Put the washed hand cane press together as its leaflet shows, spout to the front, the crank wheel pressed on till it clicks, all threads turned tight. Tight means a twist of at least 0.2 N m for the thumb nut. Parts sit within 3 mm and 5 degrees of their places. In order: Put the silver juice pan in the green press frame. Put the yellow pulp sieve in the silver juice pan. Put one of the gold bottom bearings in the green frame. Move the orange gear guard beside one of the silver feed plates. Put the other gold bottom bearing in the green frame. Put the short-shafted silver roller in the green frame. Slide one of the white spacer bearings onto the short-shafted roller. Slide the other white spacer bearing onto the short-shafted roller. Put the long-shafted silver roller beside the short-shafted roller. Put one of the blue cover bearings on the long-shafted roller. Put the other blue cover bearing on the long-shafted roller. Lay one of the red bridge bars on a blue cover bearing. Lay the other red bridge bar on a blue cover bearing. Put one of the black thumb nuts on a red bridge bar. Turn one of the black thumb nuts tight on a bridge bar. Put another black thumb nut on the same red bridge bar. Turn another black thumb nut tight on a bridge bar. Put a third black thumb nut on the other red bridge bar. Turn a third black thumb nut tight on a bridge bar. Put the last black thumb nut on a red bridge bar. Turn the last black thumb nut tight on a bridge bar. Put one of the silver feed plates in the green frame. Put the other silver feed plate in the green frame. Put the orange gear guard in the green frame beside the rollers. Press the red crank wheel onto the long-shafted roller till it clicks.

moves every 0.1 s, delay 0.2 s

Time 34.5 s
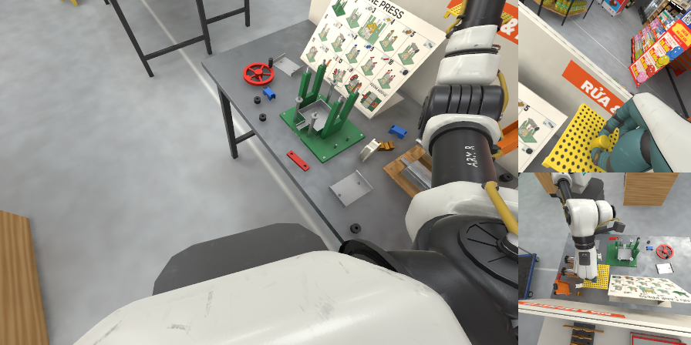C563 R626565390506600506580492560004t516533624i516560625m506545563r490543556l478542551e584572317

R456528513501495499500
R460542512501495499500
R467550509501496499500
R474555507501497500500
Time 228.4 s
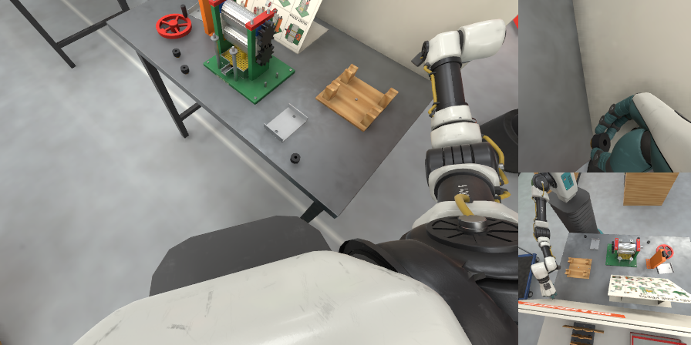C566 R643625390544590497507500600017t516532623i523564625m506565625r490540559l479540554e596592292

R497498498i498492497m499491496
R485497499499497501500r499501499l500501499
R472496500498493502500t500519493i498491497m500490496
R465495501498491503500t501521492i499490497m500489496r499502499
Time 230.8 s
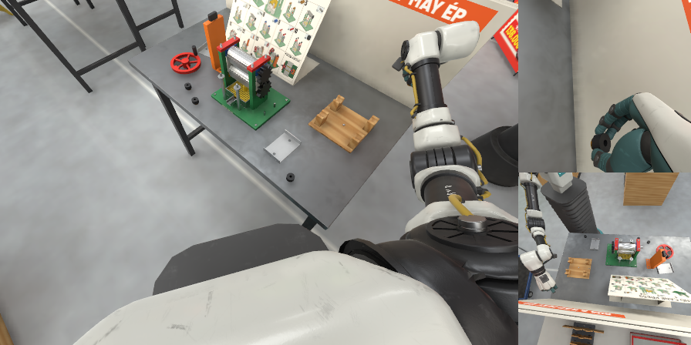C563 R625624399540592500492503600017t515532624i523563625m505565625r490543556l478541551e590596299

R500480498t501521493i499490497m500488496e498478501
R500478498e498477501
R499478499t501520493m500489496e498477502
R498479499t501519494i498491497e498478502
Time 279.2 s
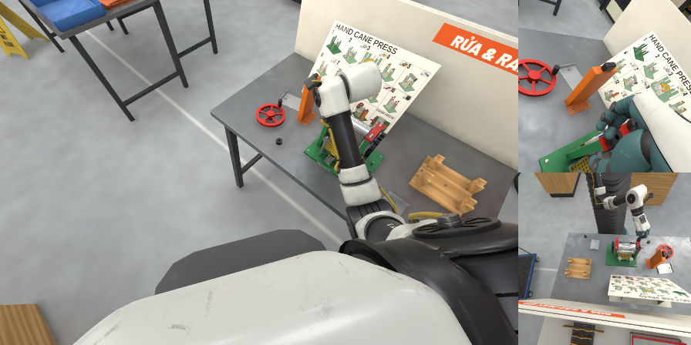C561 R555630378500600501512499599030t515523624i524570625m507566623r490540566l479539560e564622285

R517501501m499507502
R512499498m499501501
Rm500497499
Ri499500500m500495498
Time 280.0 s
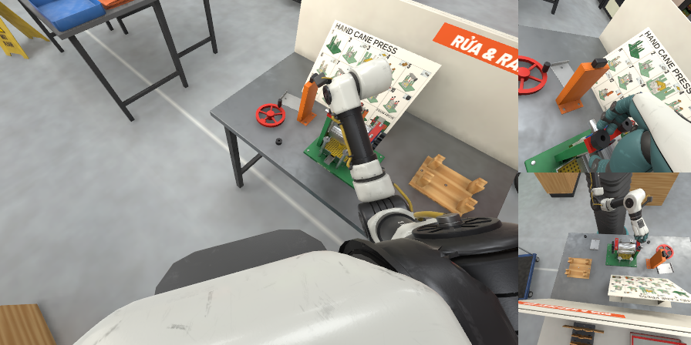C561 R561631380500600500512500599035t515523624i524572625m506574626r490540566l479539560e570620285

R515499494i499497500m500497500
R512499488m500500501
R506498484i500496499m500501500
R499498482i500496499
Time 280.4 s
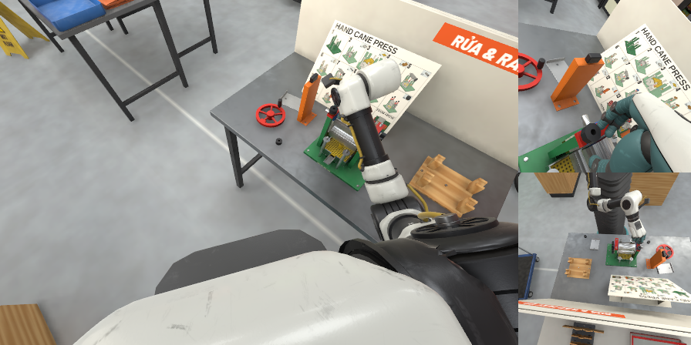C561 R566631378500600500512500599033t515523624i523573626m506569625r490540566l479539560e576618284

R492498483
R487498487
R484499493i500501500
R482499499i500502500
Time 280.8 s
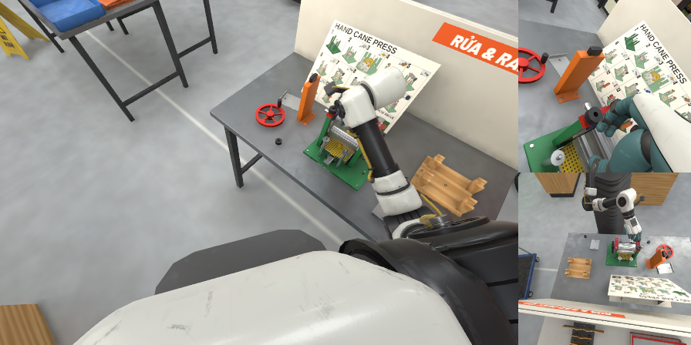C561 R565631372500600501512499599031t515523624i523569625m506570625r490540566l479539560e582617278

R481499502
R482499503
R483499507
R486500511m501503501
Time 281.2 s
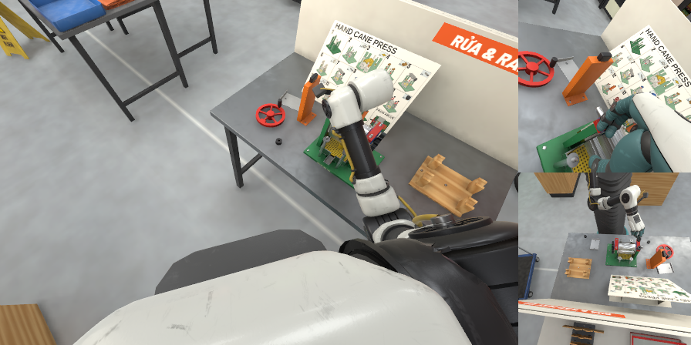C561 R558631371500600501512499599031t515523624i523570625m506568625r490540566l479539560e572622279

R493500515
R499499517
R506498514m500501500
R511498511m499501500
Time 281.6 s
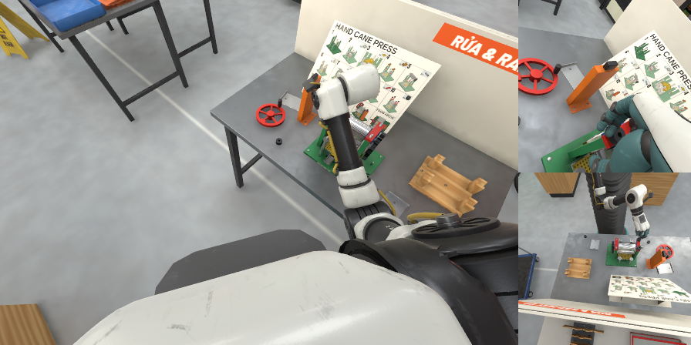C561 R554631377500600500512500599032t515523624i523570625m507570625r490540566l479539560e563623283

R514498506m499500500
R516498500
R510498498
R503498498
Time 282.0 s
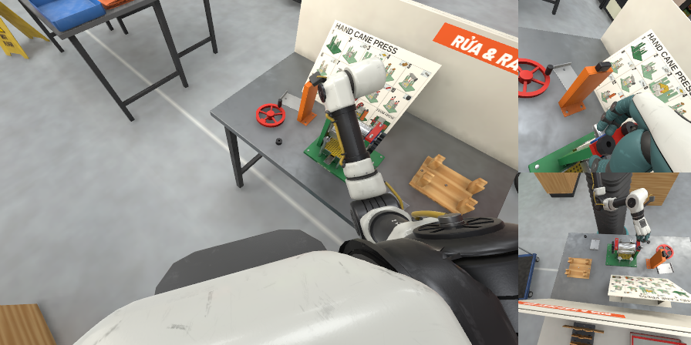C561 R559631381500600500512500599033t515523624i523570625m506572626r490540566l479539560e566620287

hold
hold
hold
hold
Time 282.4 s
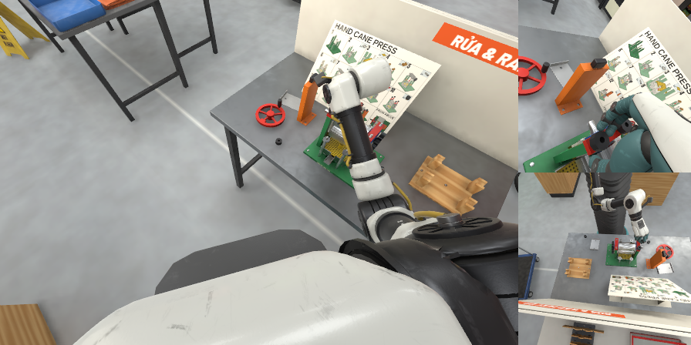C561 R561631381500600500512500599033t515523624i523571625m506571626r490540566l479539560e570619286

R500501502500480500500
R501503504500460500500
R502501502500454500500
R500499500500453500500
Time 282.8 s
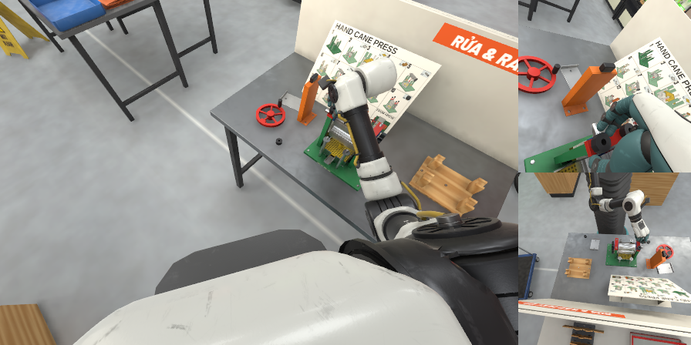C561 R562632381500600500491500600033t515523624i523570625m506571626r490540566l479539560e574618286

R499497500501452500500
R499497500501453501500
R499497500500453501500
R499497500500456501500t500504500i500495500m500494499
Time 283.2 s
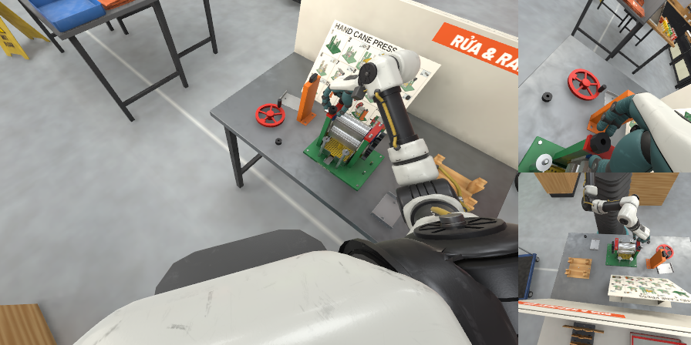C561 R561632382501600500429501570033t515523624i523570625m506571626r490540566l479539560e586608290

R498497499500473501500i500491500
R498498499500490500500i500496501m500495500
R499498498t500503500i500496500m500496500
Rt500498500i500497500m500496500
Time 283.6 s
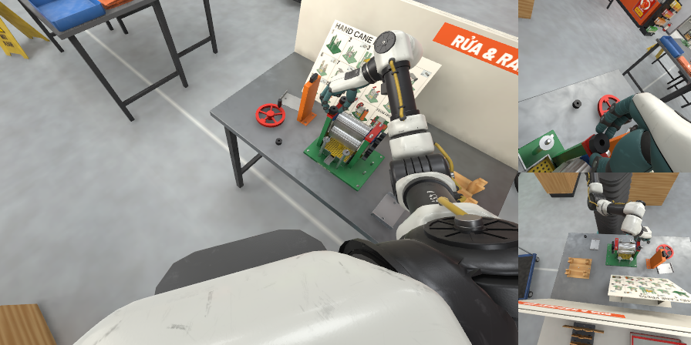C561 R562632382500600500403500526024t515526624i523565625m506566625r490540566l479539560e582601301

Rt502515496i499491497m500494497r500500499l500501499
Rt503528489i498485494m500488494r500500497l501500497
Rt503525491i498488495m500491495
R500498499500504500500t503527490i498487495m499489495r500500497l501501497
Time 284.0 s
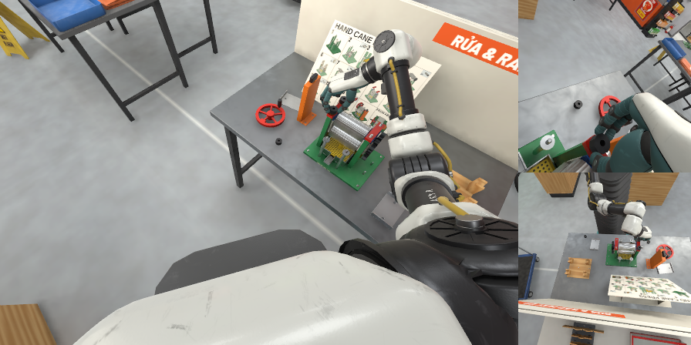C561 R561632382500600500403500525019t515528624i523562625m506563624r490540566l478539559e582601302

R500498499500521500500t503528489i498485495m499488495r500500497l501501497
R499498499501539500500t502527490i498485495
R499498499501548500500t502529488r500500497l500500498
R499498499500549500500t503533486i497481493m500484493r500500497l500500498
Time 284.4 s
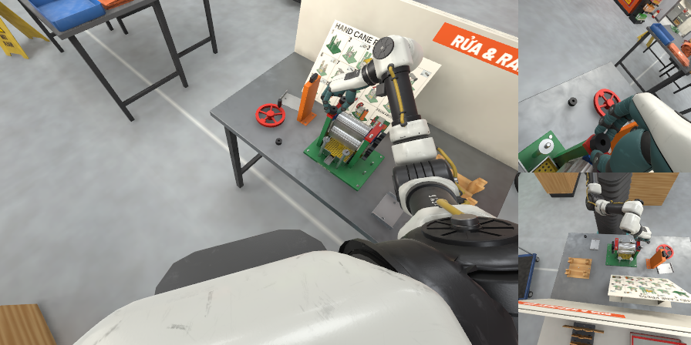C561 R562632382500600500411500545017t516530623i524562625m506563624r490540562l479540555e584603298

R499498499500550500500t504532487l500500498
R498498499500550500500t504530489i497482494r500501497l500501498
R498498499500551500500t504527490i497485495m499485494
R499498499500552500500t504524492i497487496m498488496l500501499
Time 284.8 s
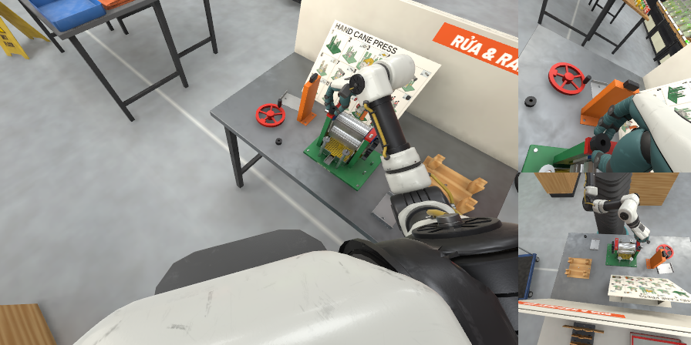C561 R561632382500600500466500594017t514530623i524561625m507563624r490540559l479540553e585611287

R499498499500552499500t504520493i498489496m498490496r499501499l500501499
R498498499499552499500t504516495i498491497m499492497
R498499499499551500500t503513497i498493498m500494498r499501499
R499498499499550500500t503512497m500493497r500502499
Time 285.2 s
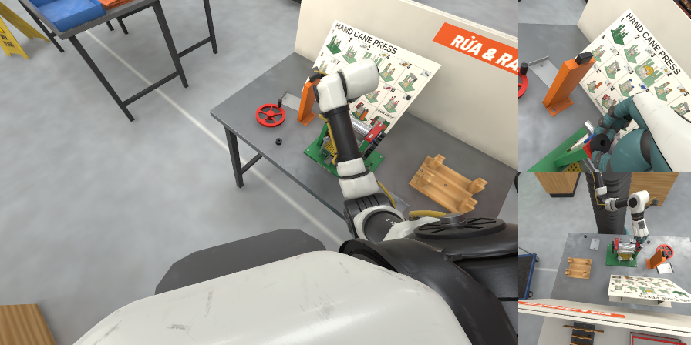C561 R562632382499600501542499591018t514530624i524561626m506563625r490541557l478541551e562621287

R498498499499533499500
R498498498499513499500
R498498498499503500500t504514496i499492497
Rt504515496i499491497m500492497
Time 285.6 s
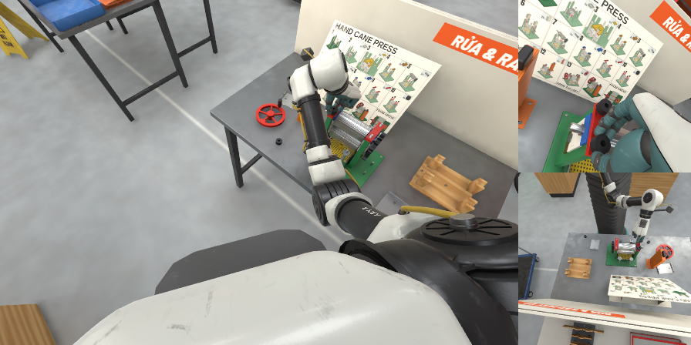C561 R562632382500600501585499553019t514529624i523562626m506563625r490543556l478542551e545619295

hold
R498498499499510500500t503517495i498490496m500491496
R498498499499524500500
R498498499500531500500
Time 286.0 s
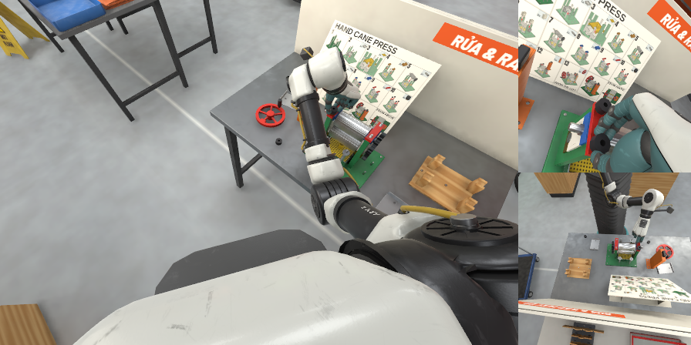C561 R561632382500600501587500550018t515529624i524562626m506563625r490543556l478542551e544618296

R498498499500531500500t504518494i498489496m499490496
R498498499499521500500t504520494i498488496m499489496
Rt504521493
hold
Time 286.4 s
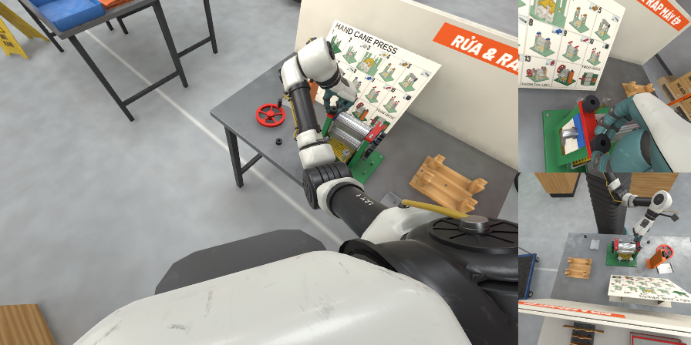C561 R562632382500600501600500509018t514530624i524562625m506563625r490543556l478542551e539613303

R498498498500500501500
Rt504520493
Rt503517495i498489497m500490496
Rt501507499i499495499m500496499
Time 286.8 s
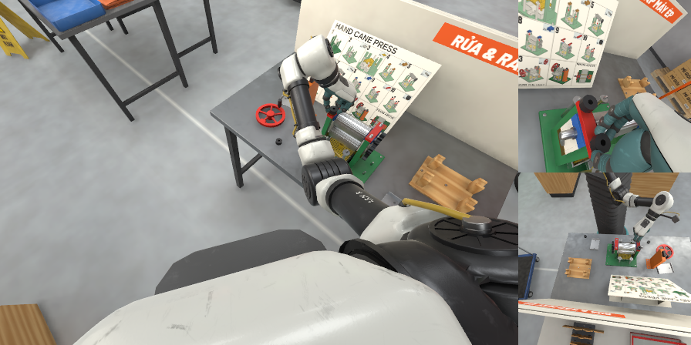C561 R561632382500600501600500506018t515530624i524562625m506563625r490543556l478542551e538611304

Rt500499500i500501500m500501500
Rt500497500i500503500m500503500
Rt500496500i500504500m500504500
Rt500493500i500507500m500506500r500498503l500499503
Rt500496500i500507499m500506499r500499503
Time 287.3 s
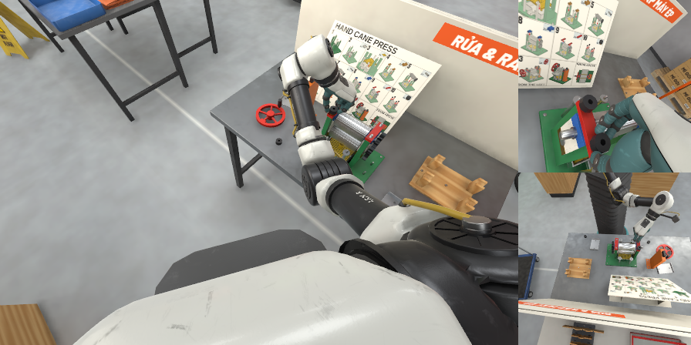C561 R561632382500600501600500506023t515528624i524565626m506566626r490543556l478542551e538611304

R500498499i500504499m500503499r500498507l501498506
R500498499500499500500m501500500r500500504
R500498499500484500500i500499500r500499503l500500503
R500499498500466500500r500500502l500500502
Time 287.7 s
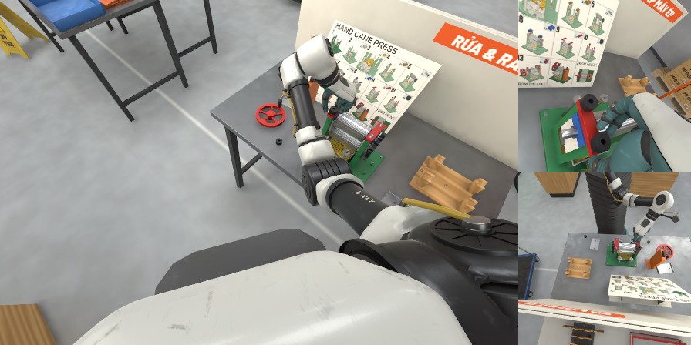C561 R561632382500600500600500506033t514523624i524572625m506572625r490541561l479540555e539611305

R500499498501457500500r500500502l500500502
R499498498501455500500r500500502l501499502
R500497498500454499500r500500502
R499498499500454499500
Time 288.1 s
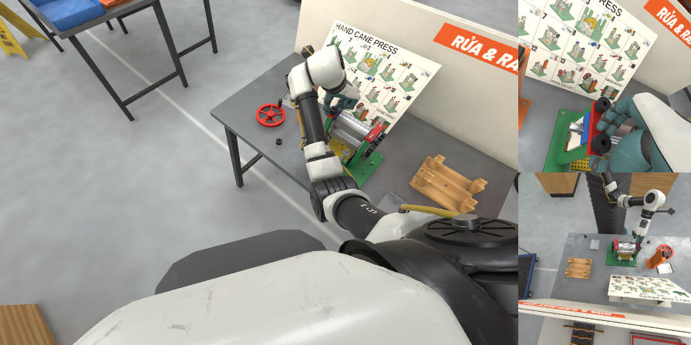C561 R562632382499600500584501554033t514523624i524571625m507571625r490541564l479540558e544617297

R499499499501454500500r500499501
R499498499501454501500r500499501
R500498499500454501500
R500498499500456501500t501503500i500497500m500496500
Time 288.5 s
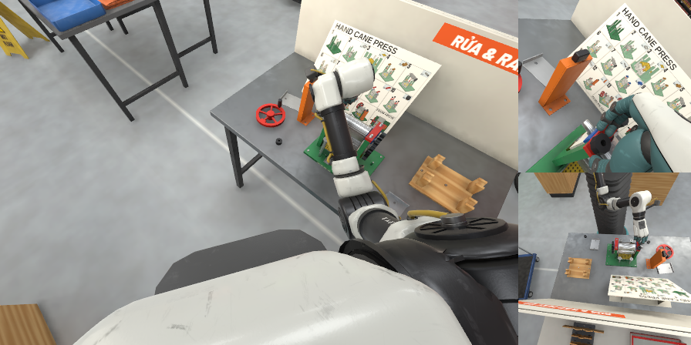C561 R562632382501600500529499596032t514523624i524571625m507571625r490541566l479539559e560621288

R499497499500470501500t501504500i500496500m500495500
R499498499500488501500i500496500m500495500
Rt500503500i500496500m500495500
Rt500503500i500496500m500495500
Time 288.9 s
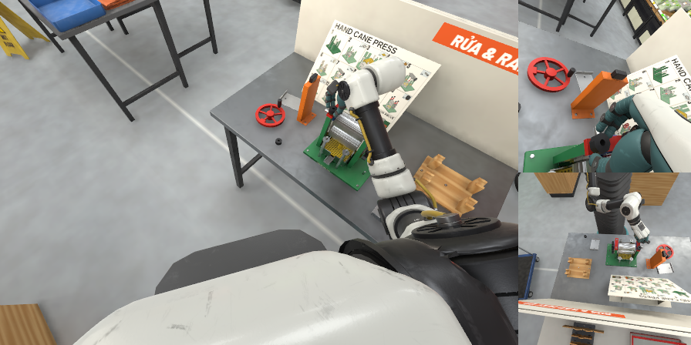C561 R561632382500600500477500597026t515526624i524568625m507567625r490540566l479539559e579615286

Rt500503500i500496500
Rt501511497i499495498m499494497r500500499
Rt503525491i498489496m499488494r500500497l500500498
R499498499500502500500t504533486i498486495m499484492
R499498499500514500500t502526490i498489496m499487494r500500497l501500497
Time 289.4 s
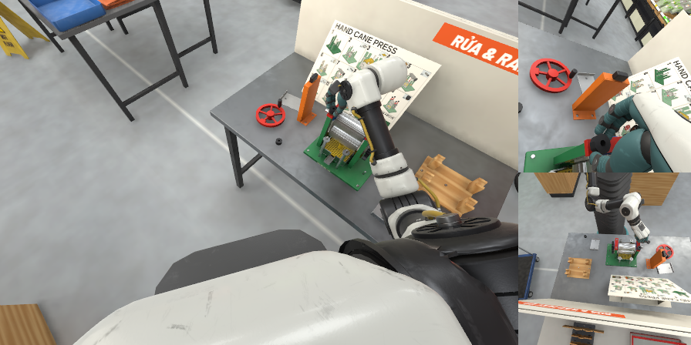C561 R561632382500600500477500597021t515528624i524563625m507564626r490540566l479539559e580614286

R499498500500530500500i498488496m499486494r500500497
R499498500500540499500t502526490m499485494r500500497l501501497
R499498500500541499500t502524491m500486494r500500497
R499498499500541499500i499490497r500500497l500500498
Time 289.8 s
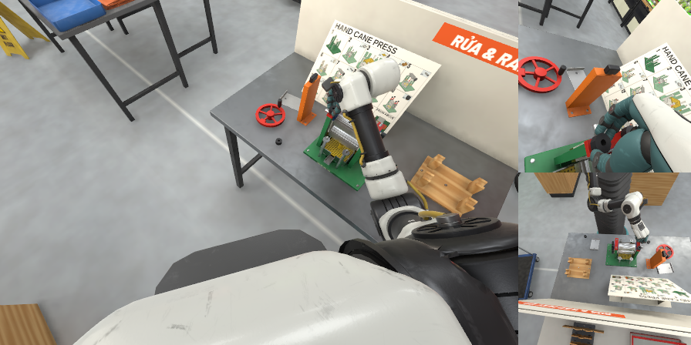C561 R561632382499600500499500600018t516530624i523562624m506563625r490540562l479539556e573618286

R500498499500542500500t504523492i499491497m500486494l500500498
R500498499499542500500t506524491r500501497l500500498
R500498498499540499500m498484493
R500498497500527499500t510523492i498493498m498484493l500501499
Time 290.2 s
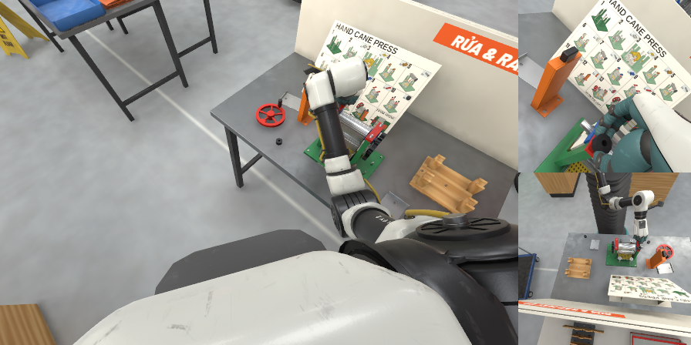C561 R561632382499600501558500581017t511530623i524561624m507564625r490540559l479540554e554621290

R500497497500512499500t512521493i498494498m498484493r499501499l500501499
Rt513520494i499495499m498484494
Rt513519494i499496498m498486494r499501499l500501499
Rt511516495m498487495
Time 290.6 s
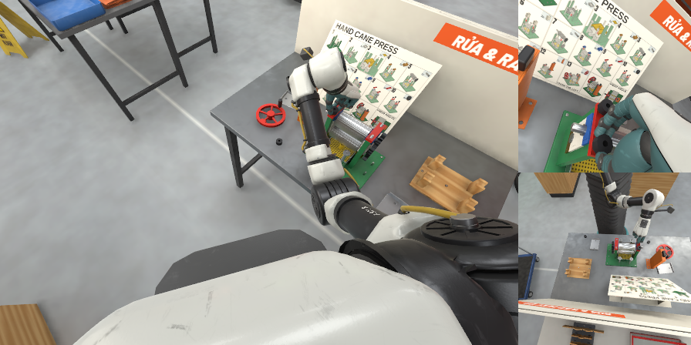C561 R561632382500600501585500552016t509531623i524560624m508565626r490541557l479540552e545618295

Rt504507498i499498499m499494498
Rt498499500i499500500m501500500r500500501l500499501
Rt498497500i500502500m501502500
Rt498495500i500504500m501504500
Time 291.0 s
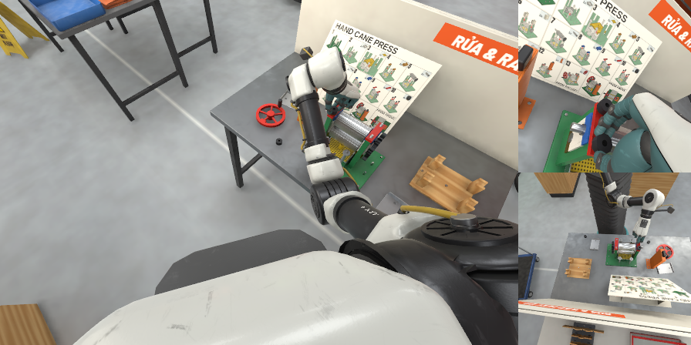C561 R561632382500600501585500552018t511531623i524561624m507566626r490542556l478541551e544618295

Rt501492500i500508500m499506499r500499502l501500502
Rt504494501i499509501r500499504l501500503
Ri499509501m498502499l500499503
Rt504499501i500503501m499499500l501498503
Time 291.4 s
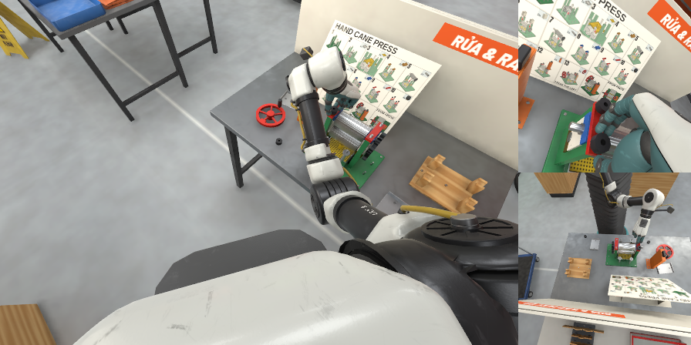C561 R561632382500600501586500551030t510524623i524567625m508572626r490541558l478540553e544618296

Rr500501504l501498503
Ri500498500l501499503
hold
Rr500500502
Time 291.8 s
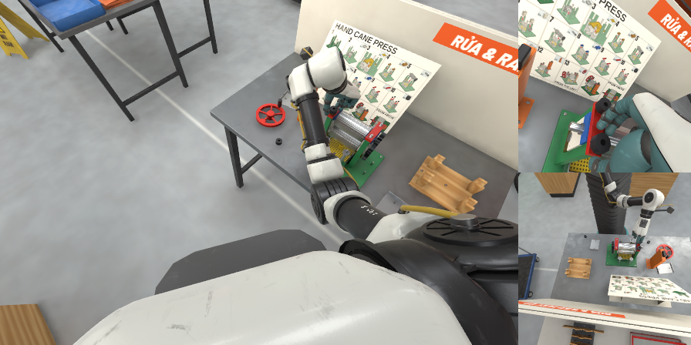C561 R561632382500600500586500552035t514522624i524572626m507572625r490541563l479538557e544618296

Rl500501501
hold
Rr500499501
R499499498l500500501
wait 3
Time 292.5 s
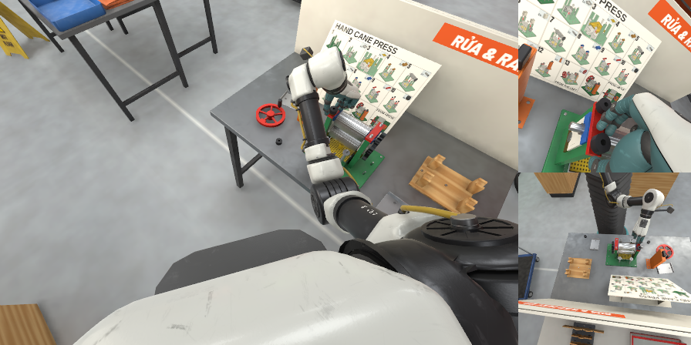C561 R561632382500600500586500552035t514522624i524571626m507572625r490540566l479539559e544618296

R499484499
R499471499500499500500t501495500i500505500m500505500
R495467499500495500500
R490473499500490500500
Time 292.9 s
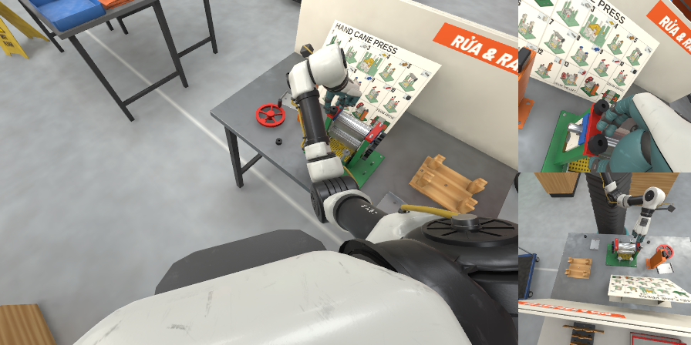C561 R561628382500600501585500552035t514522624i524572626m507572625r490540566l478539560e544618297

R483486500500483500500
R477500500500477500500
R473512501500474500500
R472519501500473500500
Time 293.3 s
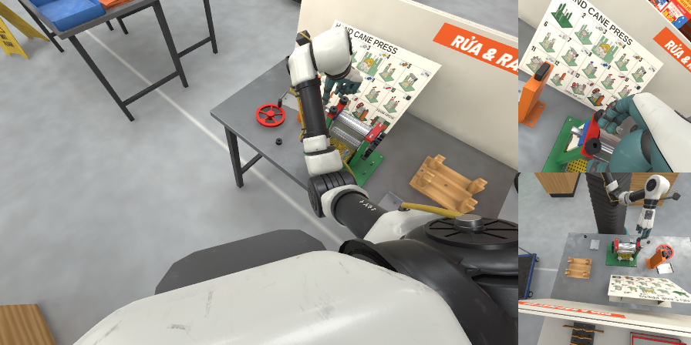C561 R556620382500600500573500568044t515517624i524576626m507576626r490540566l478539560e542616299

R472523501500472500500
R472526501501471500500
R473528501501472500500
R473531501500472500500
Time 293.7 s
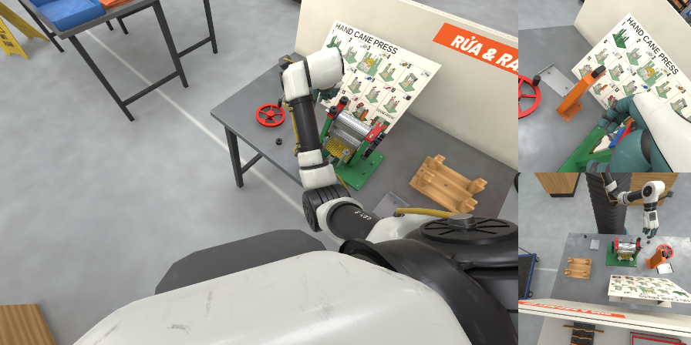C561 R544629383500600500539500592044t515517624i524576626m507576626r490540566l478539560e540620293

R472533502500472501500
R472535502501472501500
R473539501501472500500
R473541501500473500500
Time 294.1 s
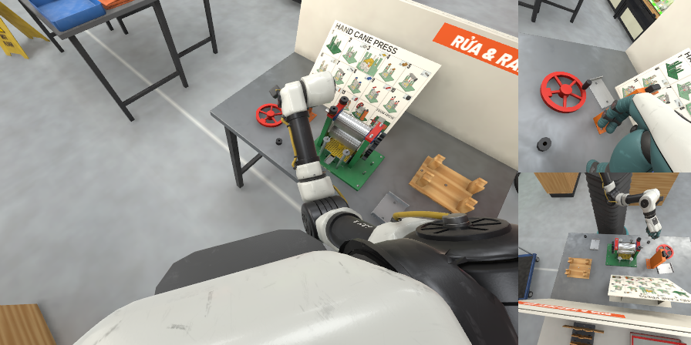C561 R532644384500600500497500600044t515517624i524576626m507576626r490540566l478539560e539623287

R479538501500479501500
R485532501500485501500
R492519500501492500500
R498505499
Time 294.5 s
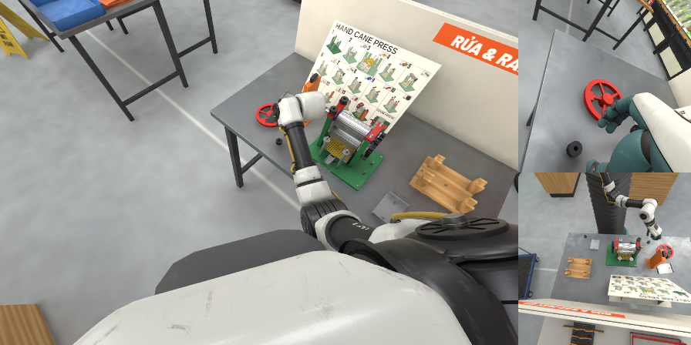C561 R522661385500600500462500593044t515517624i524576626m507577626r490540566l478539560e539624285

R500499498
hold
R499500499
R499508499499500500500
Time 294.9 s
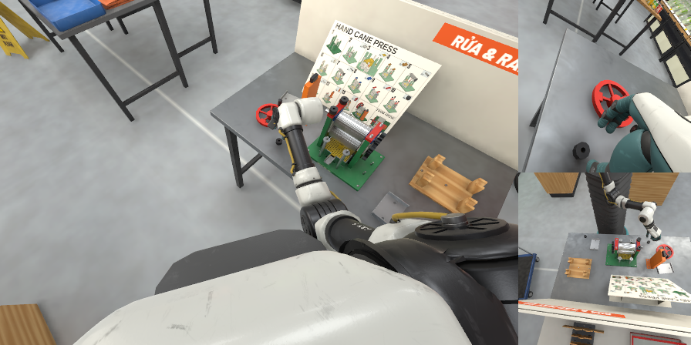C561 R521664385500600501458499591044t515517624i524576626m507577626r490540566l478539560e539624285

R499517499
R500523499
R500525499
R499522499
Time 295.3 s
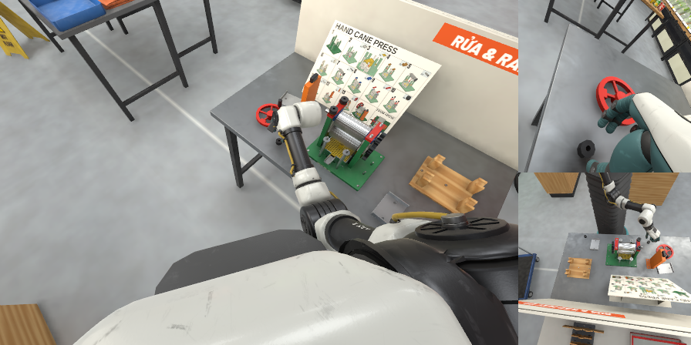C561 R521670385500600500458500591044t515517624i524576626m507577626r490540566l478539560e539624285

R499517499500500500500
R499509499
hold
hold
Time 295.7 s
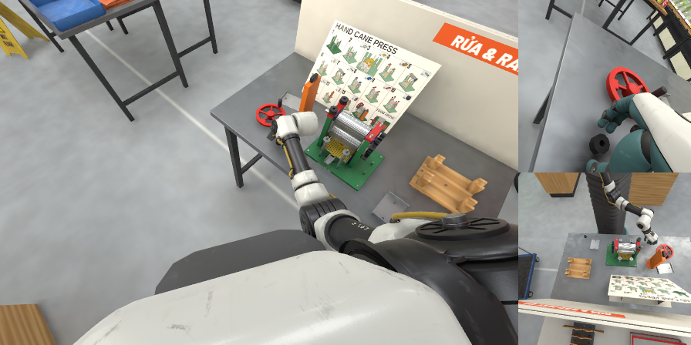C561 R521680385500600499458501591044t515517624i524576626m507577626r490540566l478539560e538624285

hold
Rt500514500i500487500m500488500
hold
Rt500513500i500487500m500487500
Rt501511497i499494498m499494498r500500499l500500499
